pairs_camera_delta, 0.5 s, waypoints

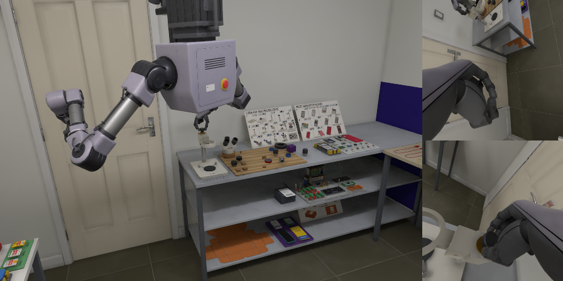R -60 -79 2061, 5 95 32, -100 7 -5, 27, tips 16 26 124, 22 68 125, 5 68 125, -12 43 56, -28 40 51. L -612 10 1362, -38 87 33, -55 7 -83, 0, tips 15 -40 108, 21 -51 109, 5 -44 68, -12 -41 61, -27 -38 55. Base. Camera 1639, -5 -94 -33

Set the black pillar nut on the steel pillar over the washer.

R: position x=-1 y=+2 z=+0 rotation rx=+2.0 ry=+40.1 rz=+14.5 grip=-15 thumb thumb_x=+5 thumb_y=+41 thumb_z=-19 index index_x=-2 index_y=-23 index_z=-8 middle middle_x=+0 middle_y=-20 middle_z=-9 ring ring_x=+0 ring_y=+0 ring_z=+0 little little_x=+0 little_y=+0 little_z=+0 | L: position x=+0 y=+0 z=+0 rotation rx=+0.0 ry=+0.0 rz=+0.1 thumb thumb_x=+1 thumb_y=-1 thumb_z=-1 index index_x=+0 index_y=+1 index_z=-1 middle middle_x=+0 middle_y=+0 middle_z=+1 ring ring_x=+0 ring_y=+0 ring_z=+1 little little_x=+0 little_y=+0 little_z=+0 | base forward=+0 left=+0 turn_left=+0.0
